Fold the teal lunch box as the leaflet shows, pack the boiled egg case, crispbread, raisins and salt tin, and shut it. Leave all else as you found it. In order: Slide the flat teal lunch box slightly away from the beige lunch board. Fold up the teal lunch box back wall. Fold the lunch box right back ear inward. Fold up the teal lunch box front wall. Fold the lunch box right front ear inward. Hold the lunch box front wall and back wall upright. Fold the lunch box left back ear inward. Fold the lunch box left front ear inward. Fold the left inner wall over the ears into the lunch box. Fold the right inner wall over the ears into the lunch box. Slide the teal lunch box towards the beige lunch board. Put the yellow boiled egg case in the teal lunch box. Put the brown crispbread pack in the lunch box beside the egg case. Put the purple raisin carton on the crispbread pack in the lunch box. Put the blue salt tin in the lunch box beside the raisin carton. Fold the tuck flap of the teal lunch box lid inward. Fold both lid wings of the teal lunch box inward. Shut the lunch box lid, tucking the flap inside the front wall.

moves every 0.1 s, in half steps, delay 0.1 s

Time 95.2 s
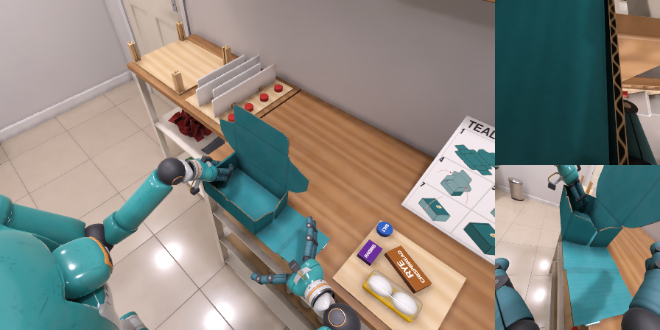C550 R515683336454531583573460555126t500398626i512602629m488602629e488677236 L475684406553563557427500568006t500517645i512494646m488494647e388686342

Rt500507507i500493506m500493506
Rt500517514i500483512m500483512
Rt500523517i500476515m500476515
Rt500520513i500479512m500479512
hold
hold
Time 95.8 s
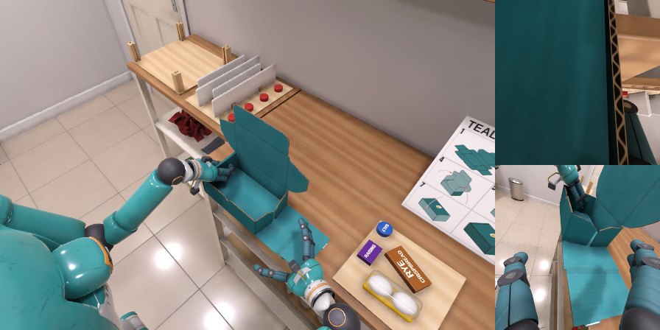C550 R515683336454531583573460555126t500419643i512580644m488580644e488677236 L475684406553563557427500568006t500517645i512494646m488494647e388686342

hold
hold
R498504484508506480500t500509500i500491500m500491500
R498508470515512459500t500512500i500487500m500487500
R499508466516514452500t500511500i500488500m500488500e460522437
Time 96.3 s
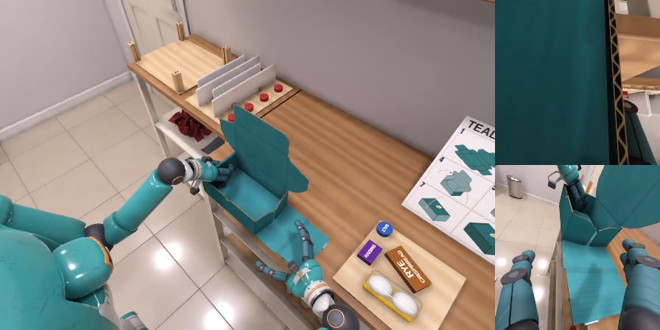C550 R515684334458532585572454553126t500427646i512572647m488572647e486678234 L475684406553563557427500568006t500517645i512494646m488494647e388686342

R501508467516514452500t500508500i500489500m500489500
R501510467516514452500t500507500i500488500m500488500
R501510467517514453500t500506500i500488500m500488500
R498510468517514453500t500506500i500488500m500488500 L500500500
R499512466516514452500t500507500i500488500m500488500
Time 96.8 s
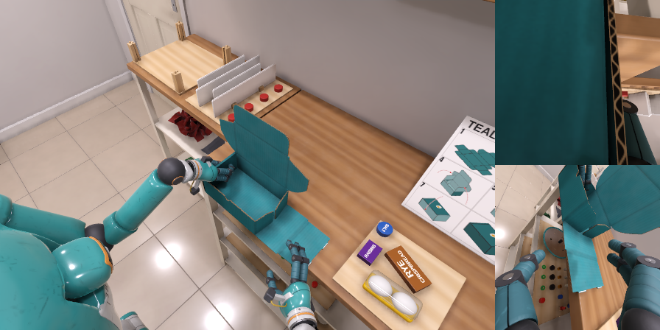C550 R515686326485531594548419535092t500442646i512552647m488552647e473685219 L475684406553563557427500568006t500517645i512494646m488494647e388686342

R501512467514514453500t500508500i500488500m500488500
R502512469516516454500t500508500i500488500m500488500
R504518473517518456500t500509500i500488500m500488500 Lm500508497
R508526480519522463500t500509500i500495500m500495500
R517540497522532477500t500509500i500495500m500495500
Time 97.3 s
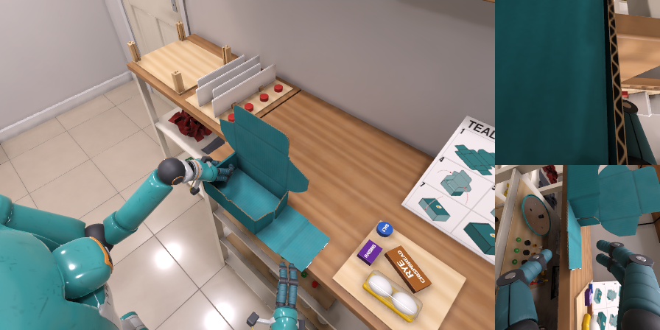C550 R516689317510517598510402516064t500453646i512534647m488535647e453692213 L475684406553563557427500568006t500517645i512494646m488494647e388686342

R524550509524538487500t500511500i500497500m500497500
R516536510515526495500t500508500i500499500m500499500
R506512506t500503499i500495499m500496499
Rt500504500i500499500m500499500
Rt500503500i500498500m500498500
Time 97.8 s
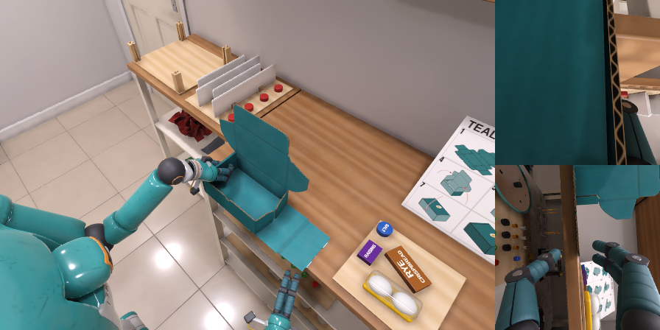C550 R521697318533500594500400500047t500466646i512530647m488530647e437697224 L475684406553563557427500568006t500517645i512494646m488494647e388686342

Rt500503500i500497500m500497500
R504500510t500506500i500495500m500495500
R509500520500498500500i500495500m500495500
R511500527t500506500i500495500m500495500
R511500527t500506500i500495500m500495500
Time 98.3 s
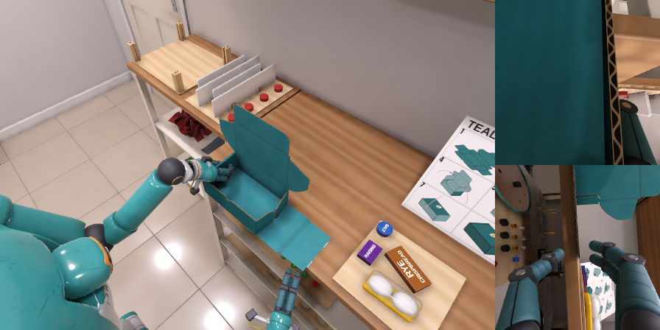C550 R522697320533500595500400500035t500472646i512524647m488525646e439697225 L475684406553563557427500568006t500517645i512494646m488494647e388686342

R512500525t500506500i500495500m500495500
R512500525500498500500t500506500i500495500m500495500
R512500525t500506500i500495500m500495500
R510500524t500506500i500495500m500495500
R506500514t500506500i500495500m500495500
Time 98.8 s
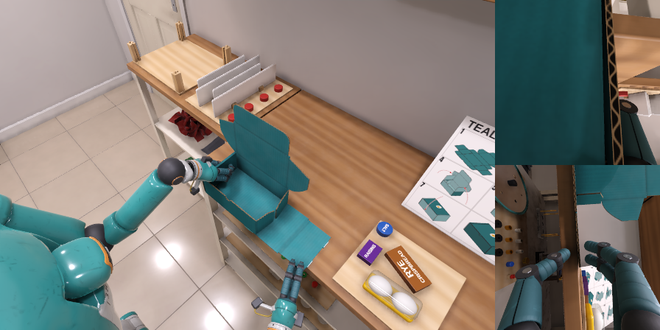C550 R525697327531500595500400500019t500481646i512517647m488518647e444698231 L475684406553563557427500568006t500517645i512494646m488494647e388686342

Rt500505500i500495500m500495500
Rt500505500i500495500m500495500
Rt500505500i500495500m500495500
R503496506t500505500i500500499m500499500
Rt500506500i500501500
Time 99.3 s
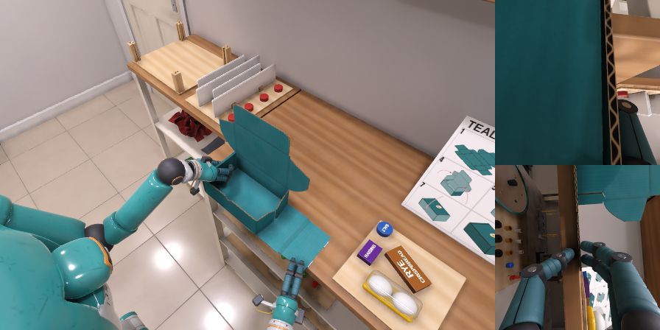C550 R525698328531500595501400500008t500487646i512512647m488512647e445698231 L475684406553563557427500568006t500517645i512494646m488494647e388686342

Rt500506500m500501500
Rt500504499i500499499m500498499
Rt500509495i500492497m500491497
Rt500518489i500484493m500483493
Rt500525484i500478490m500478489
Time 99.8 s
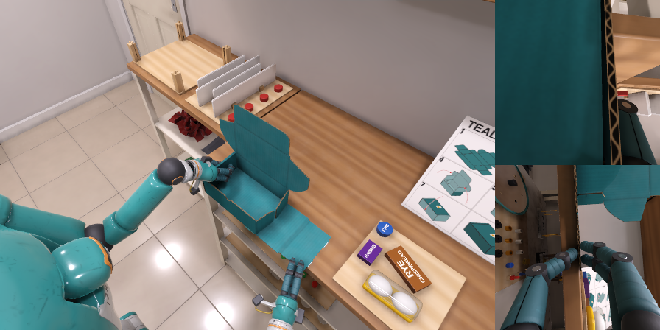C550 R525698328531500595500400500001t500493645i512511646m488511646e445698231 L475684406553563557427500568006t500517645i512494646m488494647e388686342

Rt500523485i500480490m500479489
hold
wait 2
R500484503483500481500
R499470504465500464500
R496464507459500459500e531490474
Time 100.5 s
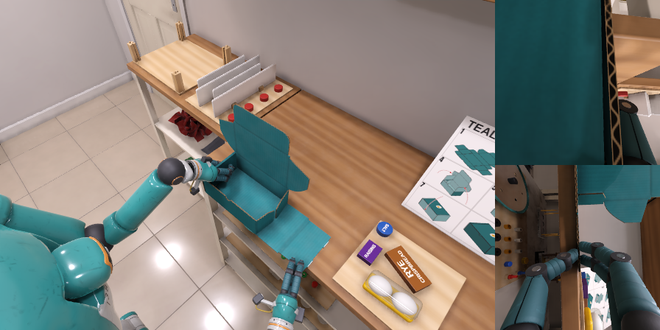C550 R525697329531503595495400505000t500495643i512509645m488509646e446697230 L475684406553563557427500568006t500517645i512494646m488494647e388686342

R490468510459498459500t500521488i500482492m500481491e521494492
R488470513459498458500t500516491i500486493m500485493e514498505
R488472513459500459500t500519489i500484492m500483492
R485476513459500459500t500522487i500481491m500481491
R483478517459500459500t500523485i500480490m500481490
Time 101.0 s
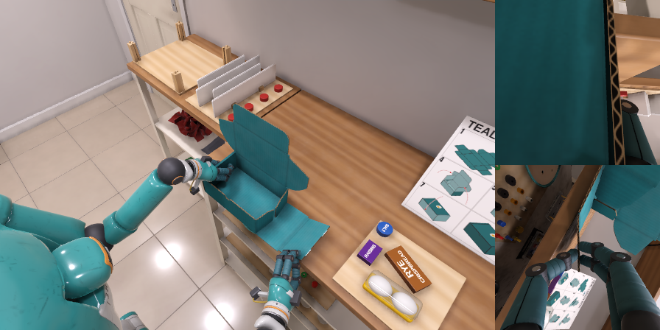C550 R524688331537525589458419540000t500494644i512509645m488508645e452696227 L475684406553563557426500568006t500517645i512495646m488495647e388686343

R481482520458500460500
R478484520458500460500e505502535
R478486520459500459500
R478488523459500459500
R478494523458500460500
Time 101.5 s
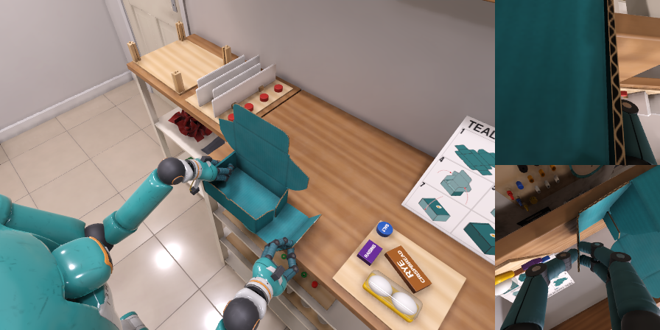C550 R520683334550540577433462564000t500494644i512508645m488508645e455696234 L475684406553563557426500568006t500517645i512495646m488495647e388686343

R478496523458500460500
R476500522459500459500
R478504520459500459500e504500531
R478506520458500460500e504498534
R479504522461500463500
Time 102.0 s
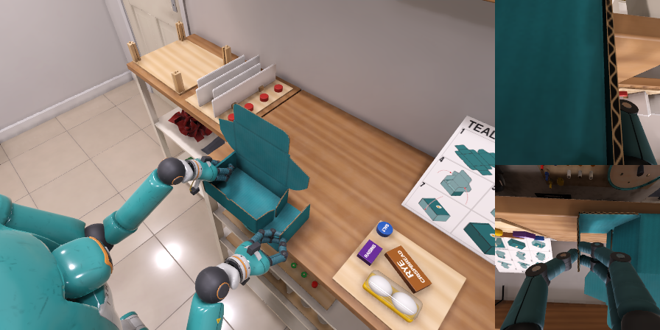C550 R514682339568543560429516569000t500494644i512508645m488508645e458695242 L475684406553563557427500568006t500517645i512495646m488495647e388686343

R488502513477500475500
hold
Rt500521487i500483491m500483491 L501500499
R499498501t500516491i500487494m500487494
R497484509497502500500 L504500504
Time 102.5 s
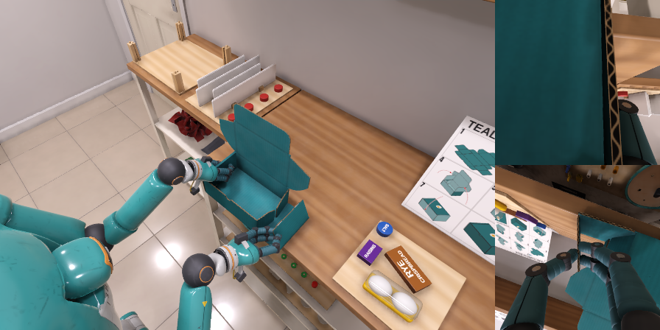C550 R512682342575540553434541563000t500494644i512508645m488508645e459694246 L475684406553563557427500568006t500517645i512495646m488495647e388686343

R495470517496502499500 L509498508500502500500t500491497i500502499m500507496
R493462521497502497500t500518491i500486494m500486494 L510498510
R493462521497502497500t500520488i500484492m500483492 L510500507
R491464524496502496500t500523486i500483491m500481490 L510500507500502500500
R487468529t500524485i500483491m500479489 L510498507
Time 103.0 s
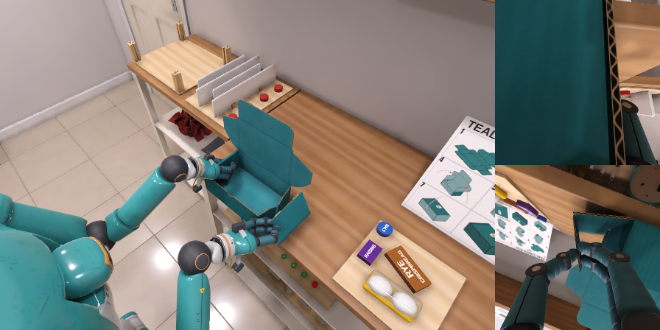C550 R511675346577540550436544563000t500494644i512507645m488509646e461692254 L477684408553563557427500569006t500517645i512494646m488495646e390685344

R484470531497500497500 L510498507
R485474530 L510498507499502499500
R491484519
hold
R499500501
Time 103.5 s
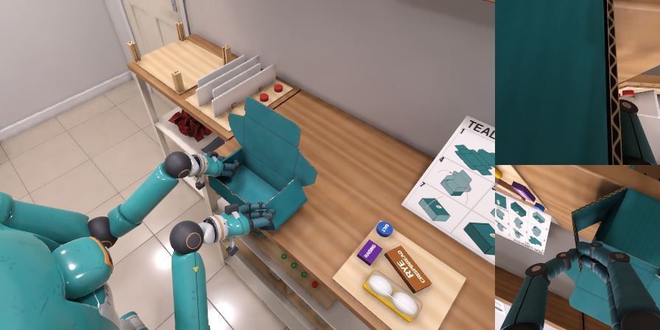C550 R508668352578539549437547562000t500494644i512507645m488509646e462690264 L480684410554563555428500570006t500517645i512494645m488495646e391684347

hold
R501500499503502503500t500518490i500488494m500484493
R510500490513502512500t500506497i500496498m500494498
R521502481525500526500t500499500i500501500m500501500
R536502474533500537500t500498500i500502500m500502500 L501500499
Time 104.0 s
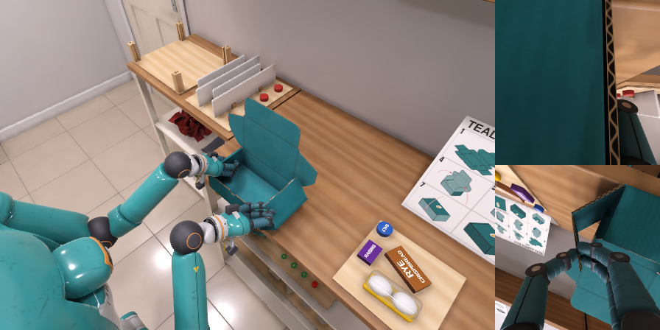C550 R508668352577540550436542565000t500493644i512507645m488509646e462690263 L480684410554563555428500570006t500517645i512494646m488495646e391684347

R547500471541502544500t500497500i500503500m500503500
R552498472542500549500t500497500i500504500m500504500
R552494475539498551500t500486500i500513501m500512500e503500497
R553488476534498554500t500478501i500521501m500519500
R556484482531496554500t500478501i500521501m500519500
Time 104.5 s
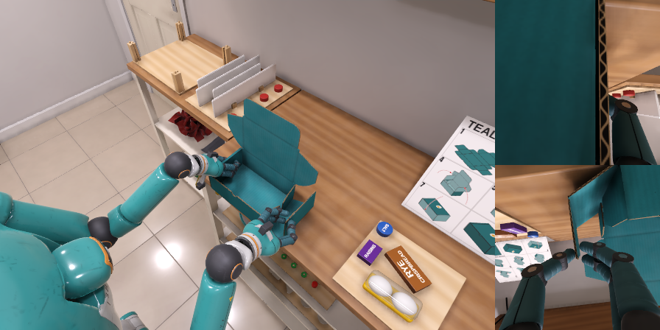C550 R520668345557548566430487570011t500486645i512513645m488515646e461691259 L480684410554563555428500570006t500516645i512494646m488494646e391684347

R560488483531492554500i500515500
R565498484532490556500t500493500i500508500m500507500
R569510486534488554500e538476512
R569522488532488550500e536476512
R554538496522492535500
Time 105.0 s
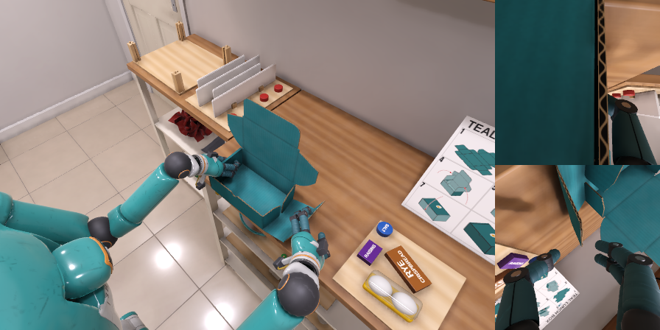C550 R537666341525548584447434553053t500464646i512534646m488534647e472685263 L480684410554563555428500570006t500516645i512494646m488494646e391684346

R540554502510496518500
R530566506503498506500
R524566509500498500500
R513542507
hold
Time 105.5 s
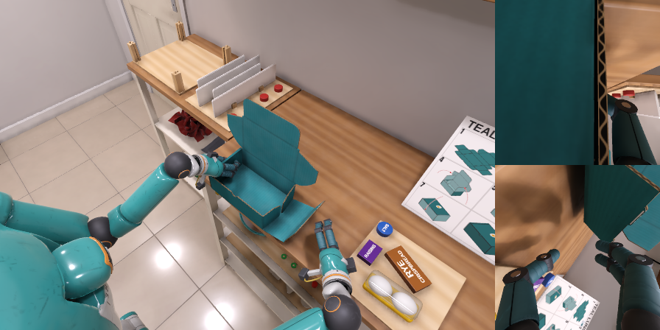C550 R547681341512541590458420542053t500464646i512535646m488535647e476683262 L480684410554563555428500570006t500516645i512494646m488494646e391684346

hold
R499500499499500501500
hold
hold
R488502519
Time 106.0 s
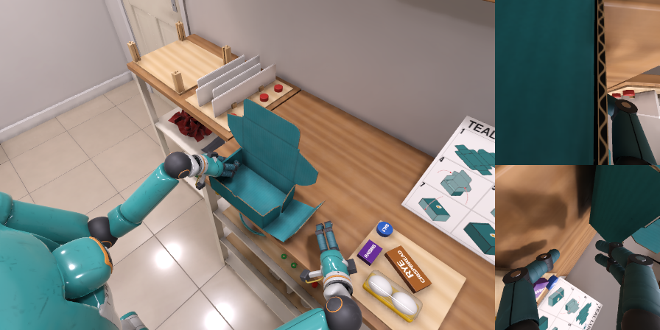C550 R548683341512542590458420543053t500464646i512535646m488535647e476683262 L480684410554563555428500570006t500516645i512494646m488494646e391684347

R475504537
R470494540501500501500e479504527
R471480533503500503500
R471474530504500504500
R470472532
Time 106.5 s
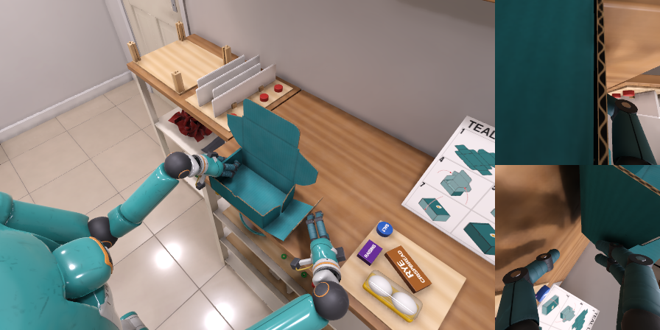C550 R542681349511541590459419542053t500464646i512535646m488535647e472684267 L480684410554563555428500570006t500516645i512494646m488494646e391684347

R467474532503500503500
R465478533
R465486536503498503500
R464490538e477500525
R463494536501500501500i500502501
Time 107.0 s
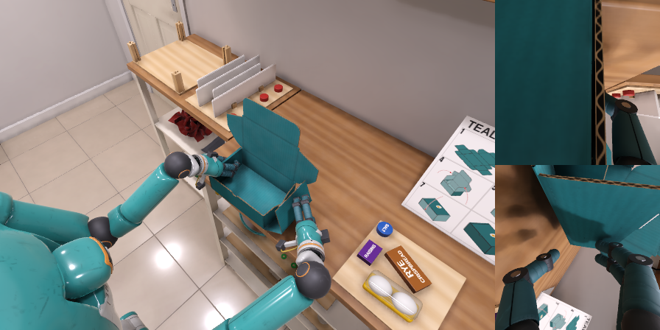C550 R533675358510539592461417540053t500464646i512534646m488535647e468684272 L480684410554563555428500570006t500516645i512493646m488494646e391684347

R461498538
R463506536
R461514538497500497500
R460524539486498489500 Lm500506498
R464530538473498479500t500492502i500499500 Lm500505498
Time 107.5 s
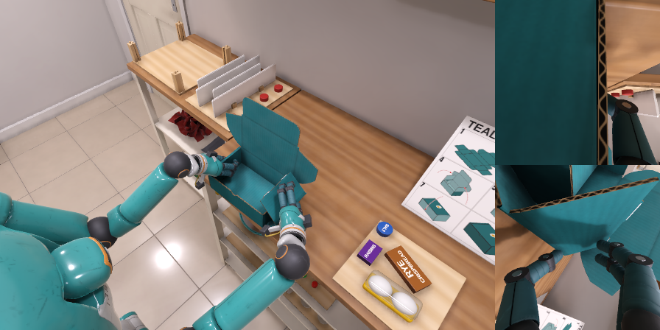C550 R524673367512538592459418540048t500470644i512536647m488535647e462684277 L479683410554563556428500569006t500518645i512495645m488495646e391684347

R478508526470500471500t500496501e496492518
R482510516468500470500i500498499e497492514 Lm500506497
R490510507480500481500t500500499i500498499e500496506
Rt500501499
Rt500502500i500498500
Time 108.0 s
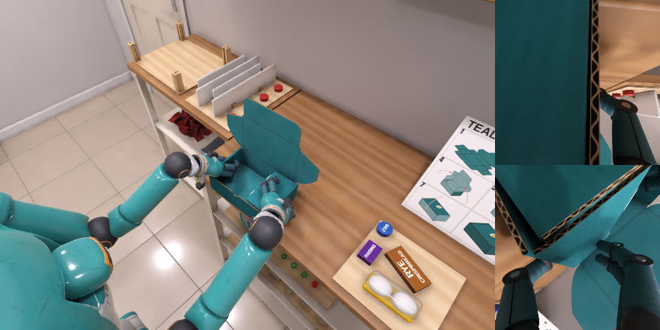C550 R517678374522556580443441557056t500462646i512536647m488535647e460683280 L480683410554563555428501570006t500516645i512494646m488494646e391684347

Rt500501500
hold
hold
R495506511488498483500t500505500i500499500m500495500
R492512520477496469500i500501500
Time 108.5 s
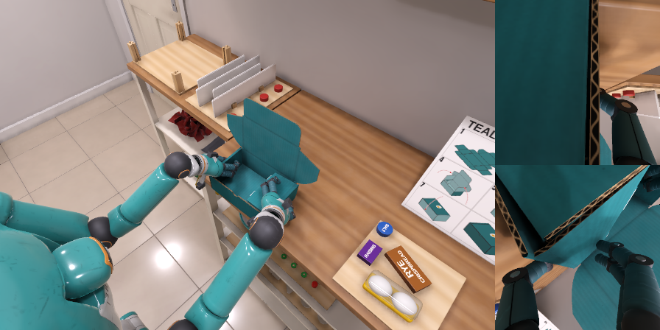C550 R518679374523557579442442558054t500464645i512536647m488535647e460683280 L480684410554563555428500570006t500516645i512494646m488494646e391684347

R493512516477498469500t500501500m500495500
R497514506482500475500t500499500m500495500 L500500500
R499514501485500478500m500495500
R501514499485500481500t500499500m500495500
R501510499485502481500m500495500
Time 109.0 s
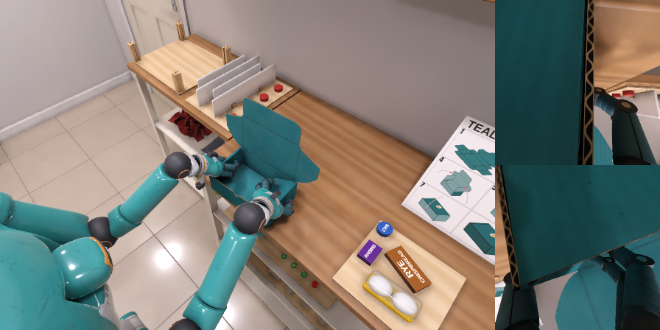C550 R517682376537563569430471565049t500465645i512537646m488527647e461683281 L480684410554563555428500570006t500516645i512493646m488494646e391684347

R501510499487502482500m500495500
R503510497488500483500m500495500
R506510497488500486500m500495500e496500502
R506508497488500486500t500506499i500496500m500496499
R504506496488500486500t500518496i500486498m500488496
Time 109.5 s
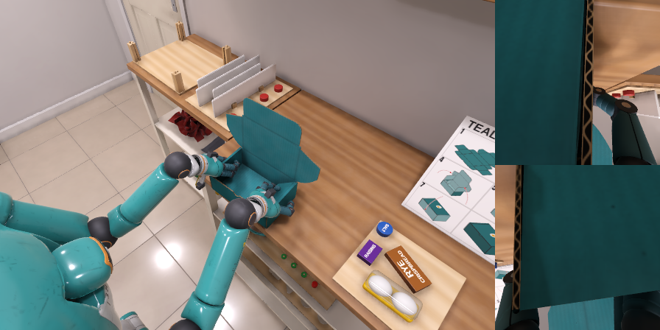C550 R518684375547564561427490568047t500465645i512537646m488522647e461683280 L480683410554563555428501570006t500516645i512493646m488494646e391684347

R504508496488502486500t500528491i500478495m500480492
R504508496490502488500t500525491i500479495m500480492 Li500505498
R501506496497504494500t500521493i500483496m500479493
R497504497503508503500t500518494i500488497m500480493
R497504497t500515495i500491498m500482494
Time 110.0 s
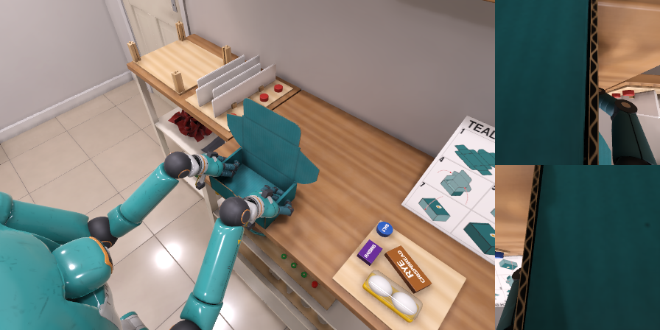C550 R519685374555563555428501570016t500482642i512519644m488513644e461683280 L480684410554563555428500570005t500516645i512493646m488494646e391684347

Rt500518492i500490497m500481492
Rt500520491i500489496m500480491
Rt500523489i500486495m500477490
Rt500517493i500490497m500482493
R490510502492498509500t500506498i500497499m500494498
R482514505485496516500t500499500i500501500m500501500
R478520506481496520500t500498500i500503500m500503500
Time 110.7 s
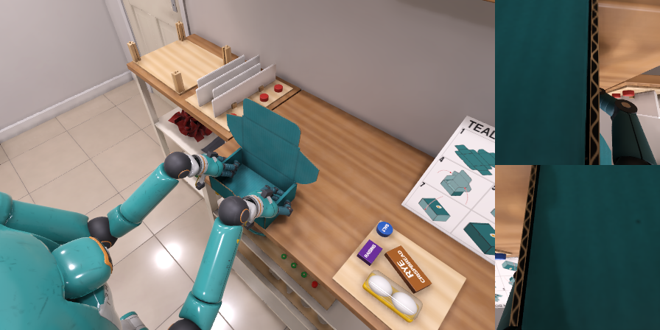C550 R518685374554565554429501570016t500481643i512517644m488512645e461682281 L479684410554563555428500570005t500516645i512493646m488494646e391684347

R479522505479494522500t500499499i500505500m500504500
R483516503479496522500t500500499i500505500m500505500
R487518499479498522500t500491500i500515502m500520501
R492512500488500516500t500488500i500519502m500524500
Rt500488501i500519502m500520500
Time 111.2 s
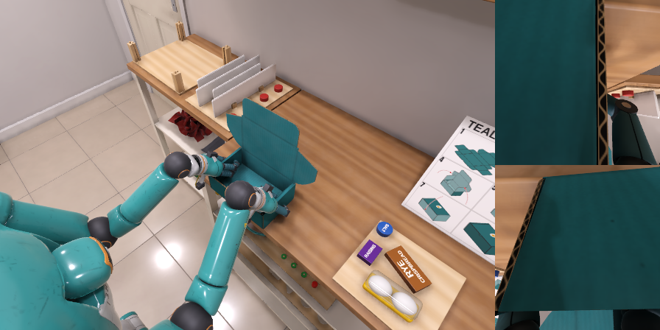C550 R514690373539582541427501568035t500471644i512525645m488520646e464676288 L479684410554563556428500570005t500517645i512494646m488495646e391684347

Rt500491501i500514501m500507500
Rt500500501
R500502500t500504500m500498501
Ri500501500m500498501
Rt500501500i500504500m500501501
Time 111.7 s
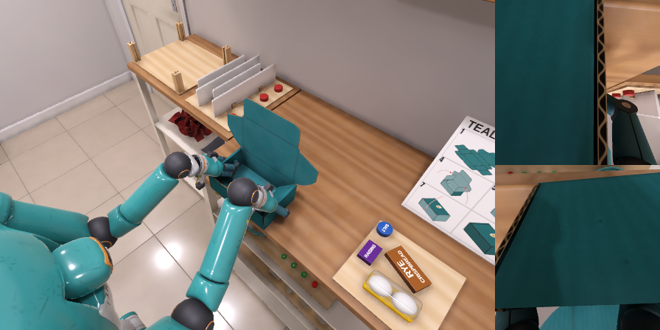C550 R514691373537584540427499568063t500461645i512545647m488538646e464675289 L480684410554563555428501570005t500517645i512494646m488494646e391684347

R501502499t500505500i500497500m500501500
R504502496i500496500
R507502496t500505500i500495500
R507502496t500505500i500495500
R506502494t500505500i500495500
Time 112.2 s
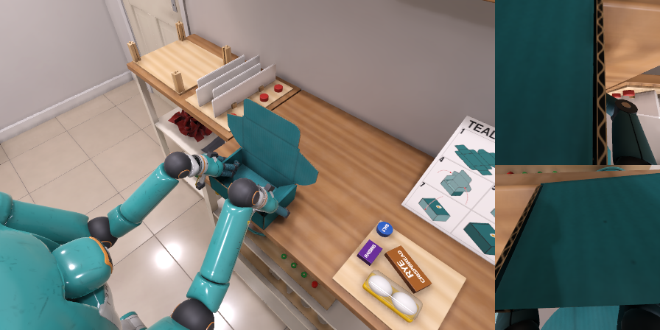C550 R514691373537584540427499568057t500467645i512543647m488540647e465675289 L480684410554563555428501570005t500516645i512494646m488494646e391684347

R506502494t500505500i500495500m500499500
R504502496t500505500i500495500m500499500
R504502496t500505500i500495500m500499500
R506502494t500501500i500495500m500499500
R507502496t500499500i500499500m500499500
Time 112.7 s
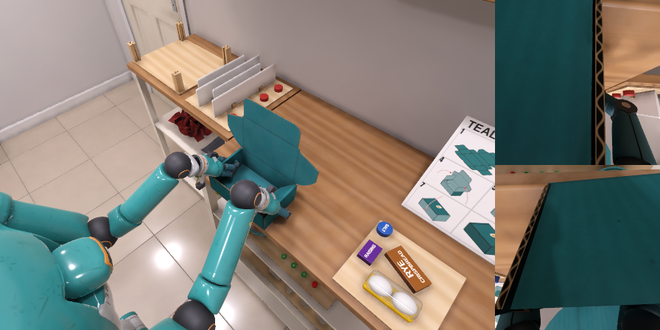C550 R515691372537584540427499568050t500473646i512540647m488541647e465675288 L480684410554563555428501570005t500516645i512494646m488494646e391684346

R507502496t500508497i500493499m500493499
R506502494t500520493i500483498m500484498
R504502496t500529487i500474495m500475495
Rt500525489i500473495
Rt500523490i500474494m500481496
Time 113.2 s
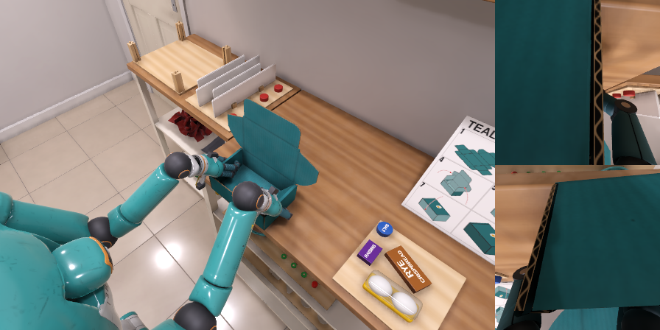C550 R517691370537584540427499569032t500484643i512535646m488531645e466676287 L480684410554563555428500570006t500516645i512493646m488494646e391684346

Rt500521490i500479495m500485496
Rt500522490
R497498503t500522489i500481495m500486496
Rt500522489m500487496 Li500503499m500505498
Ri500485496m500487496
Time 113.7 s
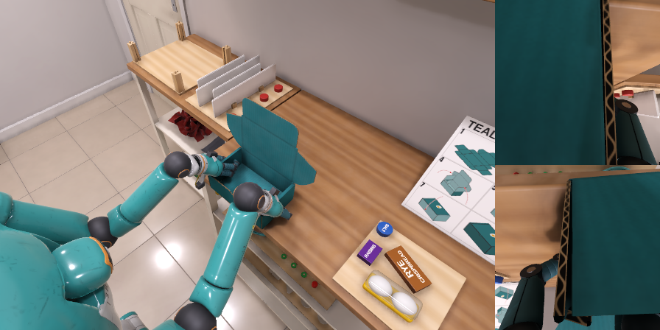C550 R517691370537584540427499569011t500492641i512521644m488520644e466676287 L479684410554563556428500569006t500517645i512495645m488495646e391684347

Rt500520490m500488496 Li500502499
Ri500489497m500488496 Lt500490496i500501499m500504499
R494498506503498503500t500520490
R494498506507498507500t500520489i500487496m500486495
R494496506510498507500 Li500501500
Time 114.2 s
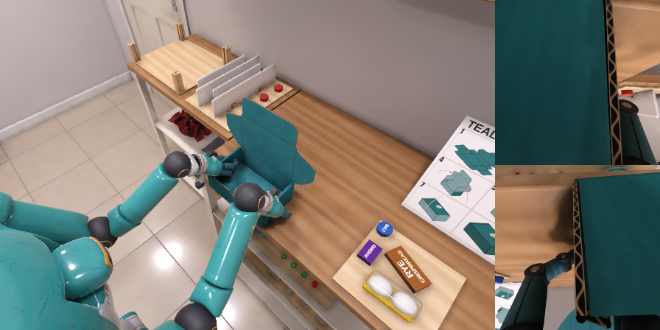C550 R517691370536584540427499569004t500496642i512516644m488517644e466676287 L479684411554563556428500569006t500518645i512495645m488495646e391684347

R494498506512498508500
R496498507512498511500
R496498504512500511500
R496498504510500510500 Lt500489496
R494498506509498508500
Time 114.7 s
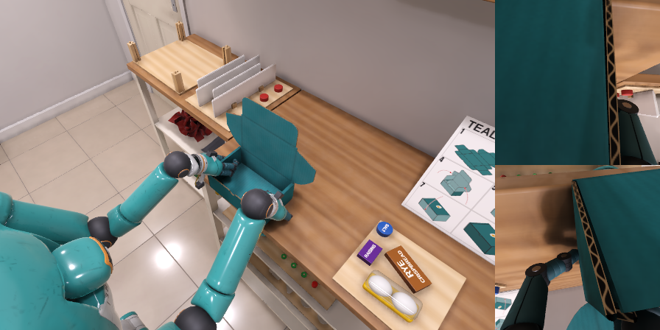C550 R517691370529583547428487568003t500496642i512516644m488518645e466677285 L479683411554563556428500569006t500518645i512495645m488496646e391684347

R494498506506498506500m500484493
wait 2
Rt500514493i500491497m500488496
Rt500504498i500497499m500496499
Rt500499500i500501500m500501500
Rt500498500i500502500m500502500
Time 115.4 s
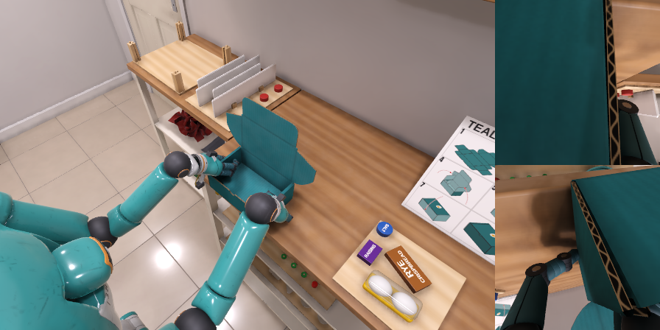C550 R517691370526583550428482567004t500496642i512516645m488518645e466677285 L479683411554563556428500569006t500518645i512495645m488496646e391684347

Ri500502500m500502500
hold
R497498506503500497500i500499500m500499500
R497494511505504486500i500497500m500497500
R498490514507506476500t500502499i500496500m500495500
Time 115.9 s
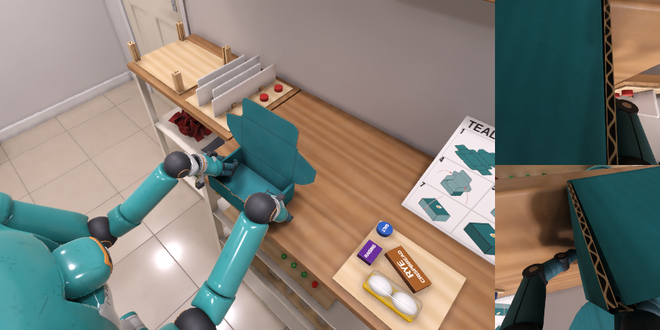C550 R517691370526582551428482567010t500492643i512518645m488520645e466678285 L479684411554563556428500569006t500518645i512495646m488495647e391684347

R496484516508506469500t500504498e473518494
R496482516509506467500m500497499
R496484516511506469500t500506497
R496484516509506473500t500508496
R495490511505502483500
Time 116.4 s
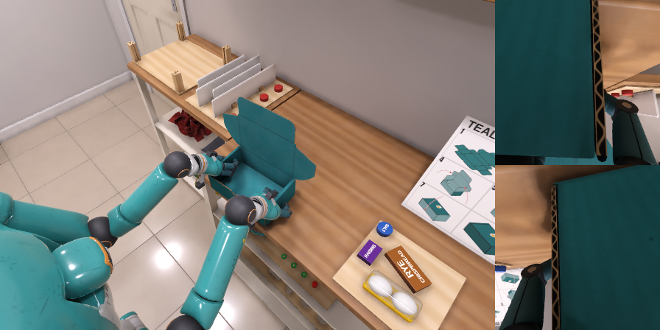C550 R518688373550568553430496571008t500489644i512514645m488515645e460682282 L479683411554563556428500569006t500518645i512494646m488496646e391684347

R493492510t500509495
R495494509503500497500t500510495 Lm500503499
Rt500511495
Rt500511495
R493496507t500499500i500499501m500505502
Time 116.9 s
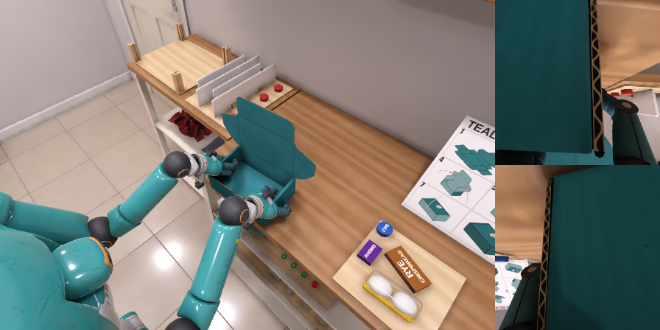C550 R519687373555564553431500572008t500490644i512514645m488515644e459683281 L479683411554563556428500569006t500518645i512494646m488496646e391684347

R496498504503502497500t500496502i500499502
R499498501503504497500i500498502
R500502500503504500500t500499501i500497501
R500506500i500495500 Li500503499m500504498
R500510500i500494499
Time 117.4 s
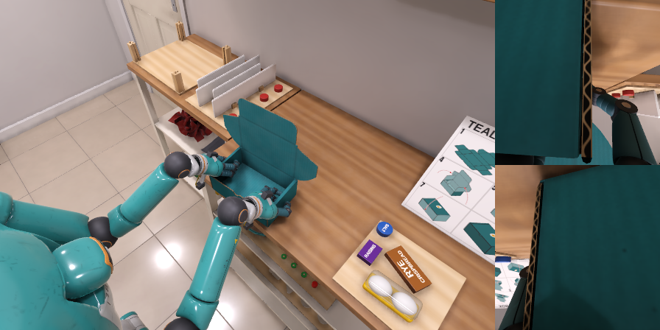C550 R519687373557563552432500574015t500484646i512512647m488520646e458683281 L480684410554563556428500570006t500517645i512493646m488495647e391684347

R500510500t500501499i500494499
R500512500i500495500
R500516500t500506498i500498499m500497500
R500518500t500511496i500496497m500494498
R501520499t500514495i500494497m500492498
R500524500t500512495i500493497
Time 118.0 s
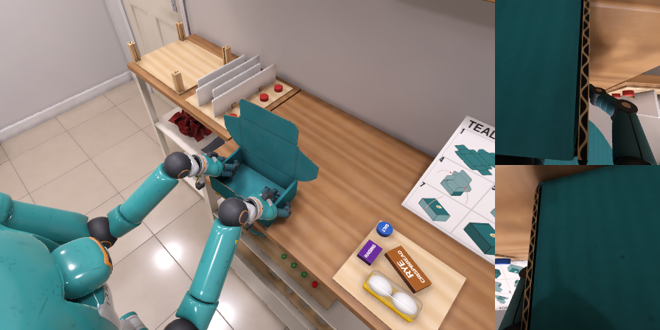C550 R519688373556564553432499574010t500485646i512507646m488517646e458683281 L479684410554563555428501570006t500516645i512493646m488495647e391684347

R500526500
hold
hold
R500524500503500494500
hold
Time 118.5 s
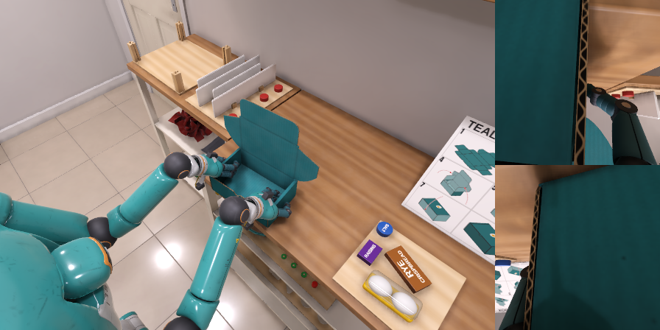C550 R519689373556565551433499574006t500486645i512507646m488512644e459683282 L479684410554563555428501570006t500517645i512493646m488495647e391684346

hold
hold
R499526499
hold
R500528500
hold
hold
Rt500518491i500488494m500494497
Rt500527485i500481490m500487494
R499528499t500528484i500479489m500487494
Rt500528484m500487494
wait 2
Rt500523488i500483492m500491497
R499530499t500520490i500486493m500494497
Rt500517492i500487495m500496499
Rt500516493i500489495m500497499 Li500504498
R499532499t500514494i500490496m500498499
Rm500498499
Rt500513494i500491496m500499499
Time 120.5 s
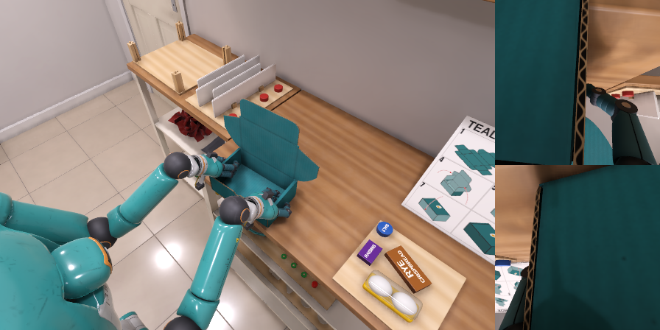C550 R519689373556566551433500574005t500487645i512507646m488511644e459683282 L479684410554563555428501570006t500517645i512494646m488495647e391684346

Rt500513495m500499500
R500530500t500509496i500494497
R500520500t500503499i500498499m500499500
R499510499t500499500i500501500m500501500
R499500501t500498500i500502500m500502500
R497494503506498494500t500497500i500503500m500504500
R496490504506496494500t500497499i500504500m500505500
R496488504504494496500t500496499i500510500m500506501
